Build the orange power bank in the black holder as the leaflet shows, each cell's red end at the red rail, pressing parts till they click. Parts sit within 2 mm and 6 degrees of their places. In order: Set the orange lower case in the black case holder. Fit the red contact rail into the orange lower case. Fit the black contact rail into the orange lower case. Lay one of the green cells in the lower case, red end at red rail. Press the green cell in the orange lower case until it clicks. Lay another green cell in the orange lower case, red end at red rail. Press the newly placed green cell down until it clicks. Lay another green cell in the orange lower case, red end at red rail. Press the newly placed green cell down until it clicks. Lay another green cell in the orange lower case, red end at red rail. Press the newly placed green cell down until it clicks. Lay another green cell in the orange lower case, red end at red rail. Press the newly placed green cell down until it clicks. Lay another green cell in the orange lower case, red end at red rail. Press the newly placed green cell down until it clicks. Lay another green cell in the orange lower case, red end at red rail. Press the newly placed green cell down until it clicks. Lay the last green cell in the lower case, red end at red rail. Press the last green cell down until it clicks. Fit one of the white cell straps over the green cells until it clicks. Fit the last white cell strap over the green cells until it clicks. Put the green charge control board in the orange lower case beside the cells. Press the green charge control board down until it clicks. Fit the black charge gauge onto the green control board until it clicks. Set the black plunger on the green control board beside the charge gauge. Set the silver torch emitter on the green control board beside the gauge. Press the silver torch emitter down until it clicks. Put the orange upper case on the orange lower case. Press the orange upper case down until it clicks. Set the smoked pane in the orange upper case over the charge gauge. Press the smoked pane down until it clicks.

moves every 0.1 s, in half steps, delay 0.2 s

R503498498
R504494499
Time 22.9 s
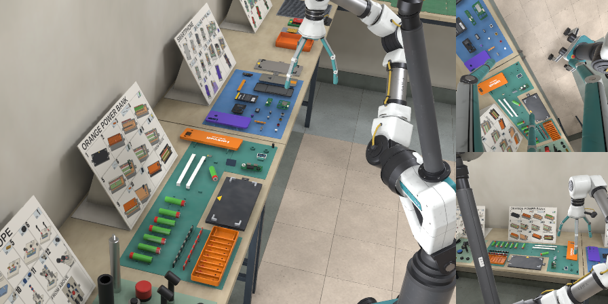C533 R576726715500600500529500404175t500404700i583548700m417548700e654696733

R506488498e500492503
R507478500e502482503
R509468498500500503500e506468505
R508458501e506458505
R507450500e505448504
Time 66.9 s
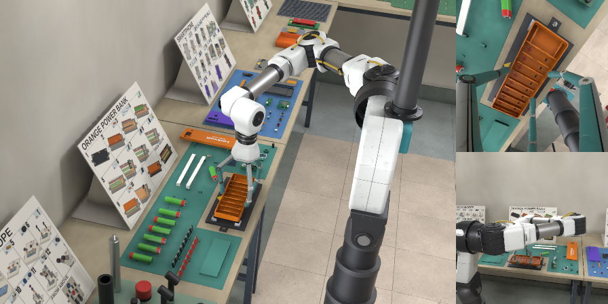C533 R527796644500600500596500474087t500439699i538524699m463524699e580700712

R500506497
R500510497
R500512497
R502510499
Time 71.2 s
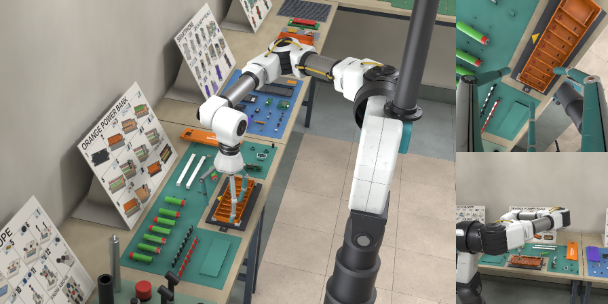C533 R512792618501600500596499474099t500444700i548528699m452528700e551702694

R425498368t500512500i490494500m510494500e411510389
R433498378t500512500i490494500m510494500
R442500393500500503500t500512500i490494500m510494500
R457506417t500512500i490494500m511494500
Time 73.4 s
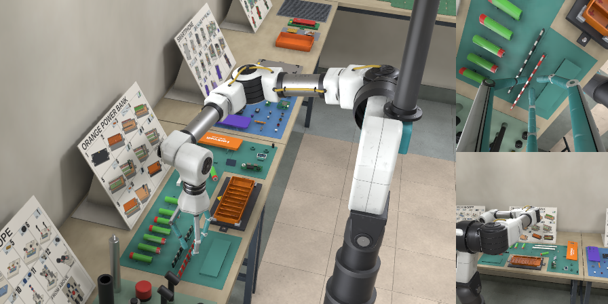C533 R491799583500600500596500474024t500481700i516509699m485509699e529709662

Rt500505500i496498500m504497500
Rt500505500m504497500
Rt500505500i496498500m504498500
Rt500505500i496498500m504498500
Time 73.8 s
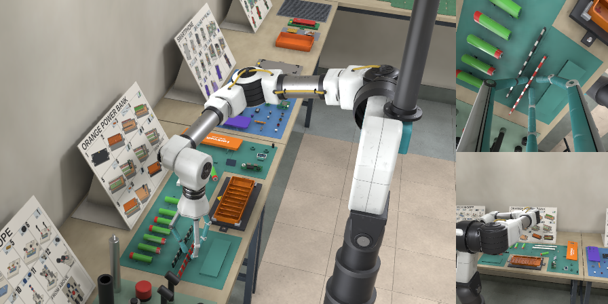C533 R492801583500600500596500474017t500486700i513508699m487507700e529710662

Rt500505500i496498500m504498500
Rt500505500i496498500m504498500
Rt500501500i496498500m501499500
Rt500500499i496497500
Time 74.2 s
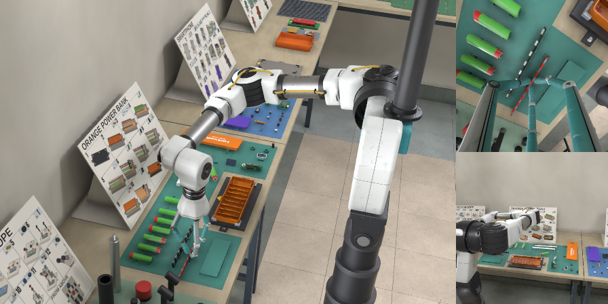C533 R492801583500600500596500474007t500491700i509506699m492505700e529710662

Ri496497500
Ri496496500
Rt500508497i492494496m510494496
Rt500516494i483489491m519489491
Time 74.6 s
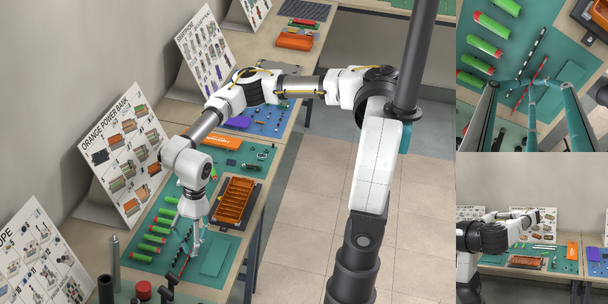C533 R492801583500600500596500474005t500490700i505504700m492505700e529710662

Rt500522491i476485486m525485487
hold
Rt500520492
hold
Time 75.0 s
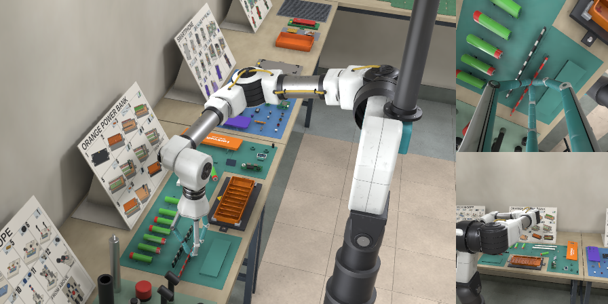C533 R491801583500600500596500474000t500493698i503503699m495503698e529710662

hold
R502476499
R505456506
R514444532
R527450565500500500500
R537466595
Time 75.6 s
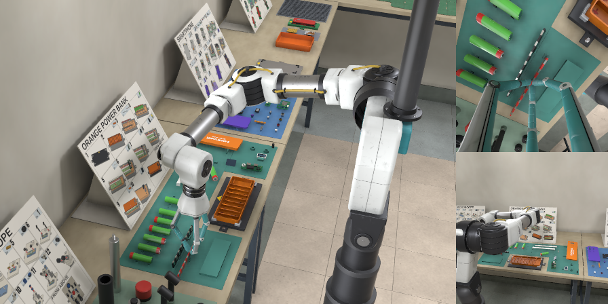C533 R492797584500600500596500474000t500493698i503503699m495503698e530708664

R543482613
R546494621
R548498624
R548498624e589482598
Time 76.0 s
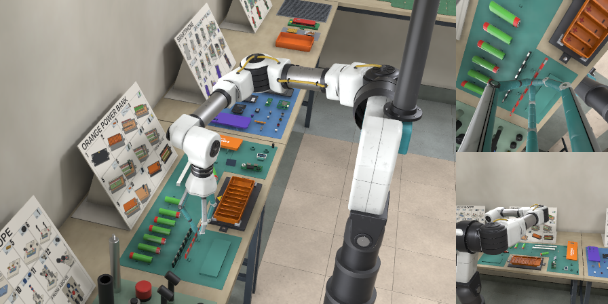C533 R498792601499600500596501474000t500493698i503503699m495503698e540704682

R548498624e596482593
R546498623e601482587
R546500621e605486579
R543498613e602486568
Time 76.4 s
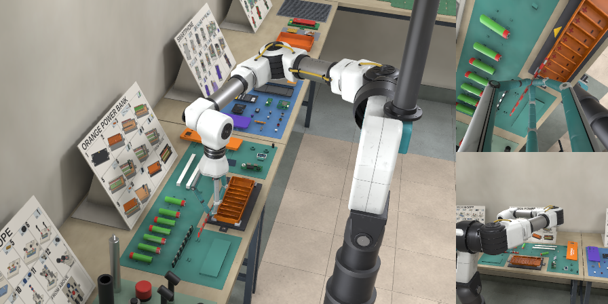C533 R506792623499600500597501474000t500493698i503503699m495503698e556701698

R539500601e592486556
R532504579
R522508556
R513506530
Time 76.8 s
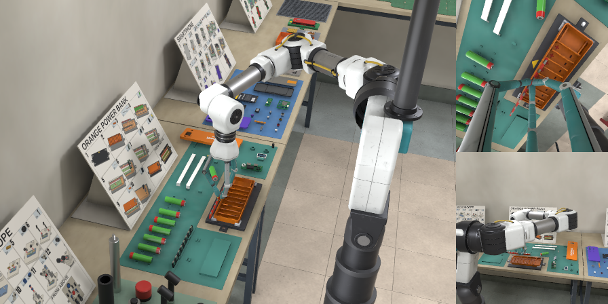C533 R513792643499600500597500474000t500493698i503503699m495503698e572699709

hold
hold
hold
hold
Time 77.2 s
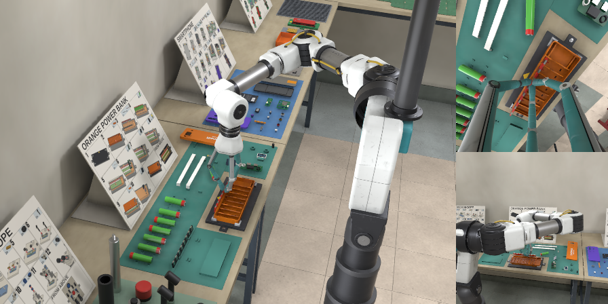C533 R515793649500600500597500474000t500493698i503503699m495503698e575699710

R502498499
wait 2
R503504498500498500500
R505508496498496501500
R504512499
R502512499i478486488
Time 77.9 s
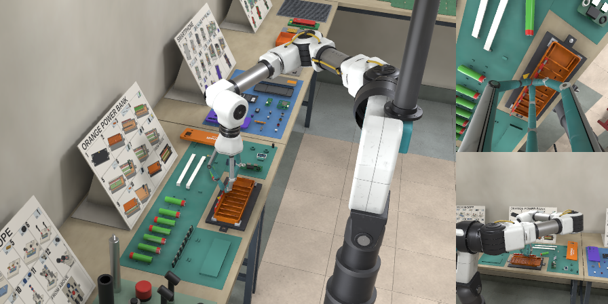C533 R515794649500600500597500475000t500493698i503503699m495503698e575699710

R499512498
R498510497
R499506498
R502504499t500515494i483489491m518489491
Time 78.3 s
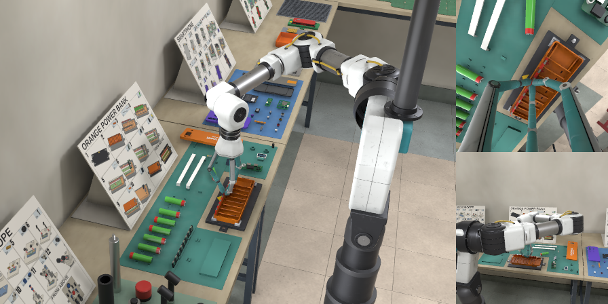C533 R515797649500600499597500475000t500493698i503504699m495504698e576700710

R503502498t500505498i494496497m506496497
Rt500499500i501500500m499500500
Rt500499500i501500500m499500500
Rt500498500i501500500m499500500
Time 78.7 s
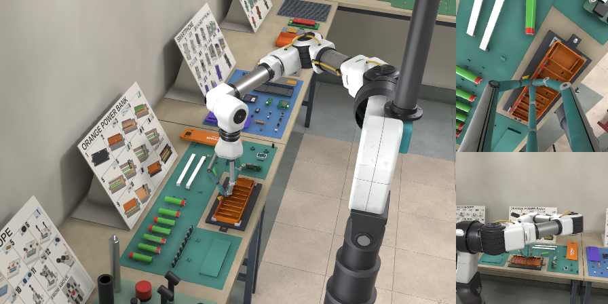C533 R515797649499600499597500475002t500492699i504505699m494504699e576701710

Rt500498500i502501500m498501500
Rt500496500i505502500m496502500
Rt500495500i507503500m496502500
Ri505502500m496501500
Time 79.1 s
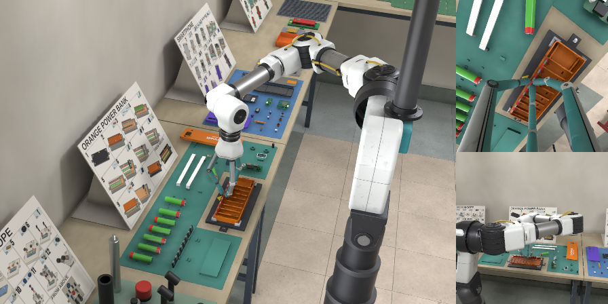C533 R515797649499600499597500475008t500488699i507506699m492506699e576701710

Rt500500501
Rt500501501
Ri501499500
hold
hold
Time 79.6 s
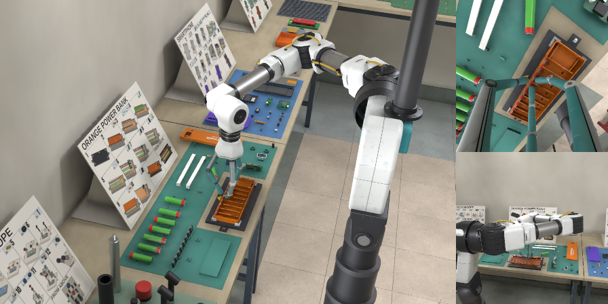C533 R515797649499600499597500475016t500486700i513507699m488507699e576701710

R496480485
R487462467t500497500i502502500m497502501
R469462433t500496500i503502500m496502501
R453476405m497502500
R442490383502502499500e393510435
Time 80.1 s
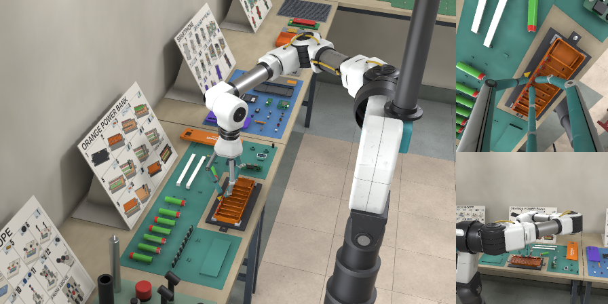C533 R513793644499600499597501476021t500483700i514508699m485508700e572700708

R436496373e385508421
R435496368
R437498367
R437496370
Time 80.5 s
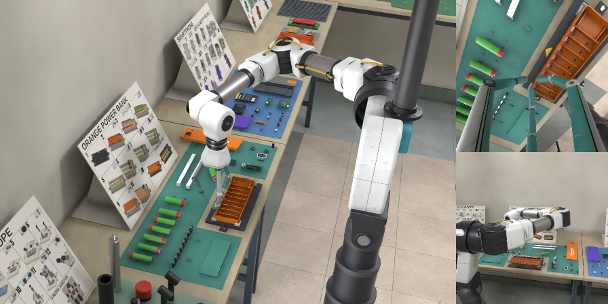C533 R502792624500600500597500475023t500482700i516509700m484509699e552701695

R440498375
R446498385500502503500
R455500401
R465506424
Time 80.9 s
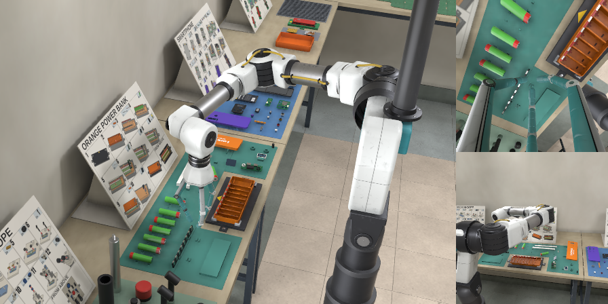C533 R492792602500600500597500474023t500482700i516509700m484509699e536704677

R475512446
R485510471
R495504486
R500500497500500500500
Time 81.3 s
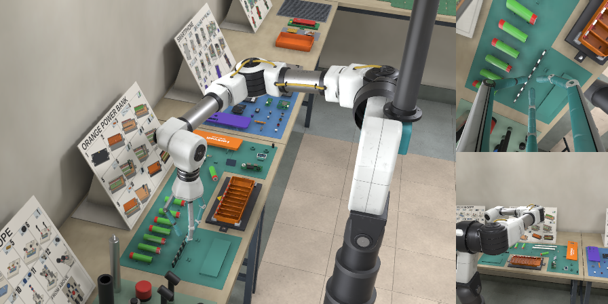C533 R486794591500600500597500474023t500482700i516509700m484509699e530706667

hold
hold
hold
hold
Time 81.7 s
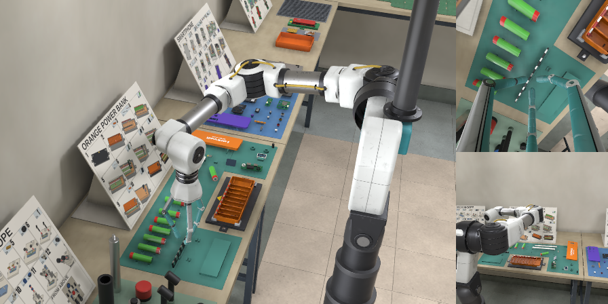C533 R486794591500600500597500474023t500482700i516509700m484509699e530706667

hold
R500512497
R499526496
R500534497
R502528496
R502520496
